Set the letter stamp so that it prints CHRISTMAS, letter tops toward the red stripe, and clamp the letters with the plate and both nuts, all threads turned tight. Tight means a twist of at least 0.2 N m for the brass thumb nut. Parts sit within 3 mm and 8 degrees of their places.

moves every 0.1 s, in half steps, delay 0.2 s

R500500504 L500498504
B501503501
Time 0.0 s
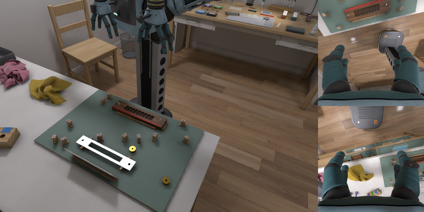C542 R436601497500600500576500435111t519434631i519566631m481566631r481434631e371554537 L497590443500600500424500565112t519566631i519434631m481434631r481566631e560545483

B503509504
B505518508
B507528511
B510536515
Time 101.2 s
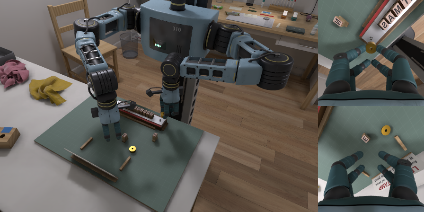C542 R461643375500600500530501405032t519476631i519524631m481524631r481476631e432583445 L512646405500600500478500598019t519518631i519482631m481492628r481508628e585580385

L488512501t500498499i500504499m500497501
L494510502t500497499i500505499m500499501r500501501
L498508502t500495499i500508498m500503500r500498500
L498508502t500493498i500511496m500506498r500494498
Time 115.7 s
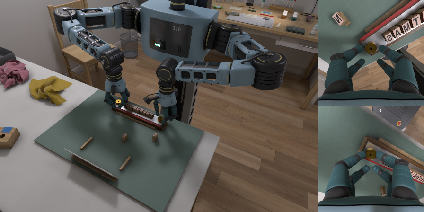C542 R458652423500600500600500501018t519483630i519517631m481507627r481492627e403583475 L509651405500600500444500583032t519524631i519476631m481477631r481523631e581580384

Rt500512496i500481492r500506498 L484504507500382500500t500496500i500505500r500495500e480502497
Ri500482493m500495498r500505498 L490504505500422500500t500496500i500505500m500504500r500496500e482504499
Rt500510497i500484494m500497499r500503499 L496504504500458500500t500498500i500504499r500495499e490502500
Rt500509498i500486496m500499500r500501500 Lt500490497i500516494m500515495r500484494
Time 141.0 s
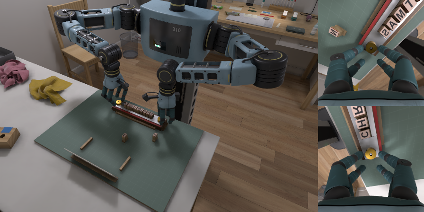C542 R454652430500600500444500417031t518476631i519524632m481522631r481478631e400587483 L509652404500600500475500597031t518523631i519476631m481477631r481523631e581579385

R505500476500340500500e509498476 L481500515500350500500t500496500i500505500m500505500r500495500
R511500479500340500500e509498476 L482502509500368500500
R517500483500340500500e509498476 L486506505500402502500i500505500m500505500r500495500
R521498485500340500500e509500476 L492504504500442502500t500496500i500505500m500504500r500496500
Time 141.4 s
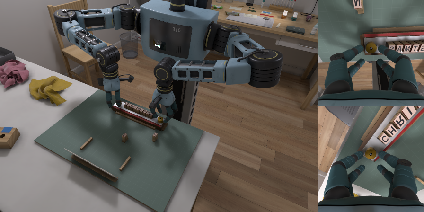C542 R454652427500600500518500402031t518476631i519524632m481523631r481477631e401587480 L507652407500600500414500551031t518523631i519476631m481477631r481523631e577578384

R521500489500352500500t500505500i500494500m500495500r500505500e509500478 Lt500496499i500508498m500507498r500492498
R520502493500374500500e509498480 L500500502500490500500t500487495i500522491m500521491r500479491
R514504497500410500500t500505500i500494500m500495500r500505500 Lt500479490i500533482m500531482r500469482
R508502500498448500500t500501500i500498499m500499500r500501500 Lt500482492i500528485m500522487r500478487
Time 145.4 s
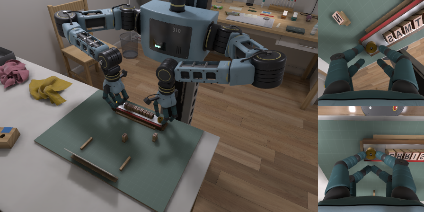C542 R456652424500600500589500455018t518483630i519517631m481507628r481494628e402587477 L509652405500600500444500583031t519524631i519476631m481477631r481523631e580579385

Ri500489496m500499499r500501499 L486504509500400500500t500496500i500505500m500505500
Rt500506499i500490497 L492504506500436502500t500496500i500505500m500504500r500496500
Rm500499500r500500499 L496502504t500498500i500504499m500504499r500496499
Lt500491497i500515494m500515494r500485495
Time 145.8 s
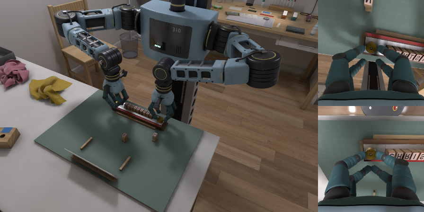C542 R456652424500600500589500455018t518483630i519517631m481507628r481494628e402587477 L506652407500600500403500524024t519520631i519480631m481481631r481519631e576579384

Rm500500501r500500501 Lt500484493i500526487m500525488r500476488
Rt500505499i500492498m500501501r500499501 Lt500483493i500527487m500524488r500477488
Rt500504499m500502501r500499501 Li500525489m500514493r500486493
R500500502500512500500t500510496i500484493m500493496r500507496 L502498500500512500500t500478490i500533481m500521487r500479487
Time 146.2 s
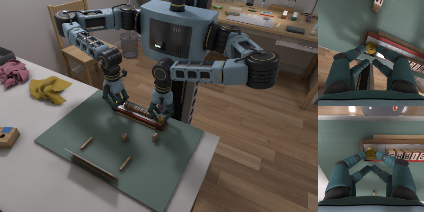C542 R456652424500600500589500455018t518482631i519517631m481507628r481493628e402587477 L505652407499600500401500510018t519518630i519483630m481493627r481507627e576579384

R496500504500534500500t500519491i500471485m500480488r500520488 L506498500500530500500t500475488i500537478m500524484r500475484
R492500508500568500500t500526486i500462476m500472480r500528480 L510498499500560500500i500538476m500525483r500475483e506494502
R489500513500602500500r500526482 L514498495500590500500
R489500517498626500500i500462476m500474481r500526482 L516498493500614500500r500475483
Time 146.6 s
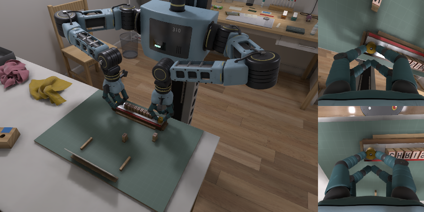C542 R456652424500600500587500450017t518483630i519517631m481506627r481494627e402587477 L506652407500600500401500516017t519517630i519484630m481495626r481505626e576579384

R491500522500638502500e489504519 L517498489498626500500
R495500524500644500500e491502518 L515498487498632500500
R499500524500648500500e493500516 L513498485500634500500
R503500524500648500500e495502512 L509498482500634500500
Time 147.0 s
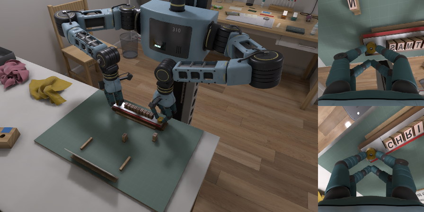C542 R454652426500600500541500409016t518484630i519517631m481505627r481496627e401588480 L508652406500600500425500566017t519517630i519484630m481495626r481505627e579579384

R509500524500648500500e498502508 L505498480500634500500
R511500521500636500500 L501498482500622500500
R511500517500614500500 L499498486500602500500
R509500510500582500500 L498498492500574500500
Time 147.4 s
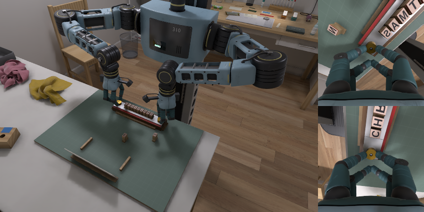C542 R454652429500600500471500404016t518484630i519517631m481505627r481496627e400588483 L509652404500600500480500598017t519517630i519484630m481495626r481505627e581579385

hold
L500498498500520500500
hold
hold
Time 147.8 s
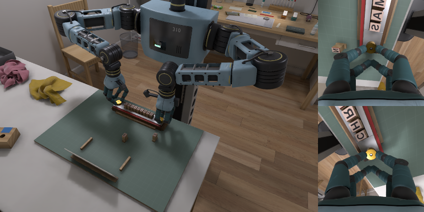C542 R455652431500600499422500438016t518484630i519517631m481505627r481496627e400589483 L509652401500600500534500594016t519517630i519484630m481495626r481505627e582580385

hold
R504500504500524500500
R506500506500546500500
R510500506500572500500
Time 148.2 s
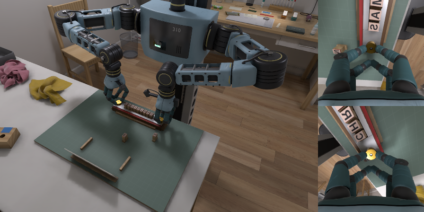C542 R455652432500600500419500442016t518484630i519517630m481505627r481496627e400589483 L509652401500600500539500592016t519517630i519484630m481495626r481505627e582580385

R514498507500584500500e502496490
R514498505500586500500
R512500503500576500500
R508500502500554500500
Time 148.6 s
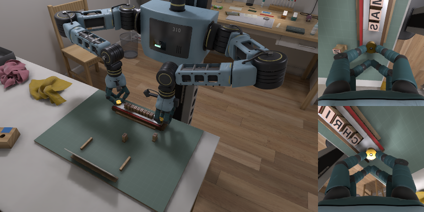C542 R457652432500600500404500471016t518484630i519517630m481505627r481496627e400589483 L509652401500600500539500592016t519517630i519484630m481495626r481505627e582580385

hold
hold
hold
Rt502524488i499461475
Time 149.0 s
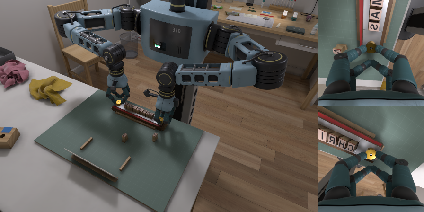C542 R458652432500600500400500504016t517484630i519517630m481505627r481496627e400589481 L509652401500600500539500592016t519517630i519484630m481495626r481505627e582580385

hold
R502498502500512500500
R506498500500530500500
R508500500500546500500
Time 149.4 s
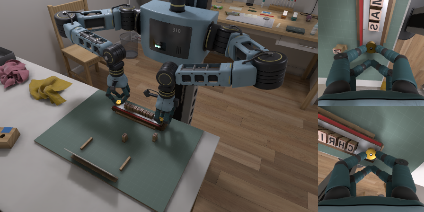C542 R458652432500600500400500505016t518484630i519516630m481505627r481496627e400589481 L509652401500600500539500592016t519517630i519484630m481495626r481505627e582580385

R510500500500556500500
R508500500500550500500
hold
hold
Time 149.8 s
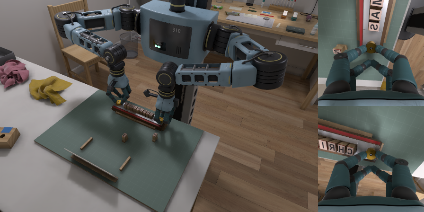C542 R459652432499600500403500525016t518484630i519516631m481505627r481496627e401589480 L509652401500600500539500592016t519517630i519484630m481495626r481505627e582580385

hold
hold
hold
R500498502500498498500t500519491i499469483m500479487r500520487 L500498500500514502500
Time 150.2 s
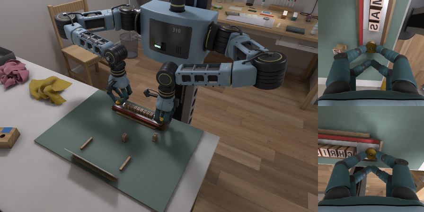C542 R460652432500600500407500538016t518484630i519516631m481505627r481496627e401590480 L509652401500600500539500592016t519516630i519484630m481495626r481505627e582580385

R500498502500492498500t500507498i500489496m500493497r500507497 L500498498500530502500e496494502
R498500502500488500500t500499500i500501500m500501500r500499500 L496498496500552500500
R498500502500488500500t501497500i500503500m500503500r500497500 L494498494500568500500
Rt501495500i500505500m500505500r500495500 L492498494500580500500
Rt501493500i500506500m500511502r500488502 L492498494500584500500i501538476
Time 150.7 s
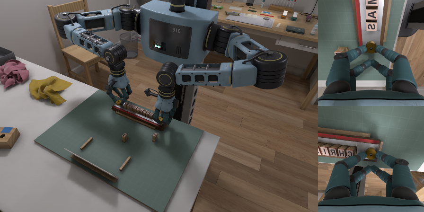C542 R460652432500600500406500534018t518483630i519518631m481506628r481494627e401590480 L509652400500600500550500586016t519516630i519484630m481495626r481505627e582579385

Rt500494501i500504500m500512503r500487503 L492498494500574500500i501538476
R502498502t500498501m500511503r500488503 L494498496500558500500i501538476
Rm500508502r500492502 L496498500500538500500i501538476
Li502538476
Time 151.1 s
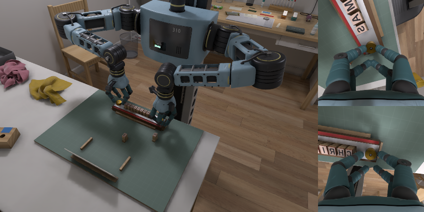C542 R459652432500600500405500531030t519476630i519523631m481515629r481485629e401590480 L507652399500600500582500557016t520516630i519484630m481495626r481505627e580580385

Rr500497501 Li502538476
Li502538476
Li502538476
Li502538476
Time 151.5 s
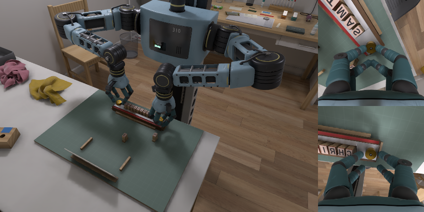C542 R459652432500600500405500531030t519477631i519524631m481522631r481478631e401590480 L507652398500600500590500544017t520517630i519484630m481495626r481505627e580580385

L500498502500506502500i502538476
L500498502500514502500i502538476
L498498500500522500500i502538476
L498498500500528500500i502538476
L498498500500526500500i502538476
Li502538476
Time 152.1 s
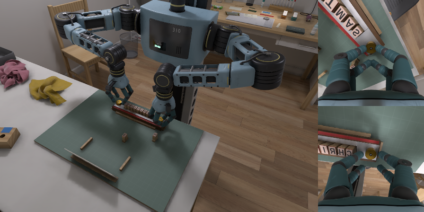C542 R460652432500600500405500531030t519477631i519524631m481523631r481477631e401590480 L507652398500600500592500539017t520517630i519484630m481495626r481505627e580580385

L500498502i503538476
Li503538476
Lt498475488i503538476
Li503538476
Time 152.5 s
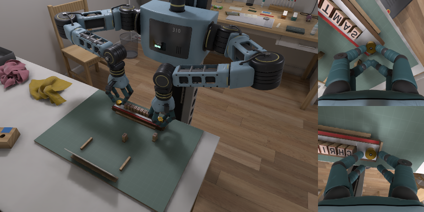C542 R459652432500600500405500531030t519477631i519524631m481523631r481477631e401590480 L506652398500600500595500530017t520517630i519484631m481495626r481505627e580580384

R502500502500498500500 Lt499481492i502530484m500519488r500480488
R500500502500492500500 L502498502500494500500t500493498i501511496m500507497r500493497
R500500504500486500500 L504498502500488500500t500501500i500499500m500499500r500501500
R498498504500484500500t500499500 L504498502500486500500t500503500i500497500m500497500r500503500e502494500
R498496502500488500500 L502496502500490500500t500505500i500495500m500495500r500505500
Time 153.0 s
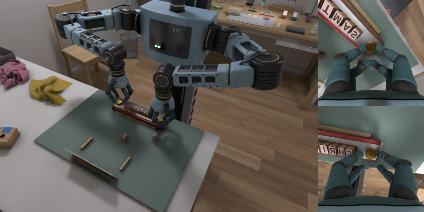C542 R459652432500600500405500530030t519477631i519524631m481523631r481477631e401590480 L506652398500600500595500530018t520517630i519483631m481495627r481505627e579580384

R500486502 L502486502t499506500i500495500m500489502r500511502
R500474502 L502474502m500487503r500513503
R498452502t500501500 L504452502t499501500i500498500m500488503r500511503
R494432506t500495500i500506500m500507500r500494500 L508432498t499505500i500494500m500487502r500513502
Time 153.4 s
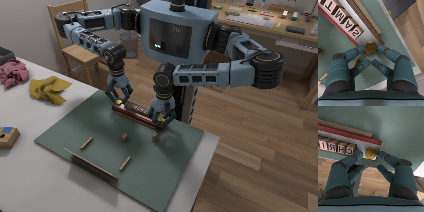C542 R459652432500600500403500523031t519476631i519524631m481523631r481477631e400589481 L506652398500600500593500536027t520522630i519479631m481490627r481511628e580579385

R483418511t500483500i500518500m500519500r500482500 L520418493t499516501i500483500m500478502r500522502
R469410518t500482500i500519500m500519500r500481500e490460538 L533412486t500518501i500481500m500479501r500522501
R457410526 L547410478
R450412530i500507500 L553412475
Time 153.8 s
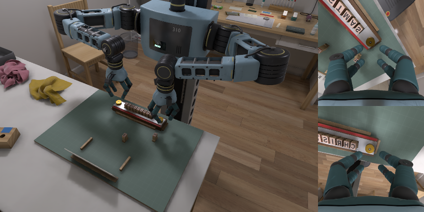C542 R458642433500600500403500523041t519471631i519529631m481528631r481472631e400586483 L508642398500600500593500537041t519529631i519472631m481474631r481526631e582576386

R457428528t500498500 L547428476m500496500
R467446520 L535446484t500501500
R479468513 L520468491
hold
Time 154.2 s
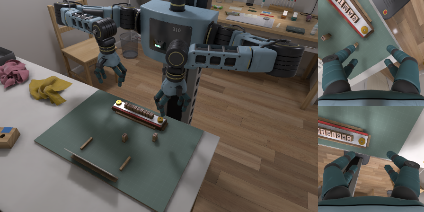C542 R451628437500600500403501523068t519458631i519542631m481542631r481458631e398580492 L515628394499600500593501537068t519542631i519458631m481458631r481542631e592572389

L504494498
hold
hold
hold
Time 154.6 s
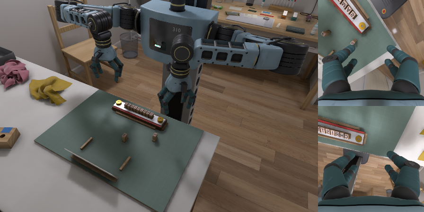C542 R448625438500600500403500523069t519458631i519543631m481542631r481457631e397580495 L518625393500600500593500537069t519542631i519457631m481457631r481543631e594572390

hold
hold
hold
hold
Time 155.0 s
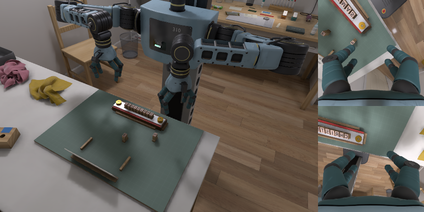C542 R448625438500600500403500523069t519458631i519543631m481542631r481457631e397579495 L518625392500600500593500537069t519542631i519457631m481457631r481543631e594572390

hold
hold
hold
hold
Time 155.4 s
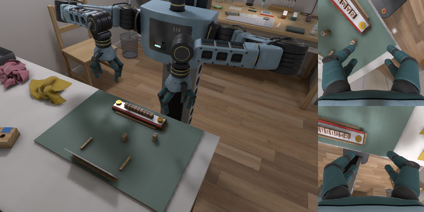C542 R448625438500600500403500523069t519458631i519543631m481542631r481457631e397579495 L518625392500600500593500537069t519542631i519457631m481457631r481543631e594572390

done
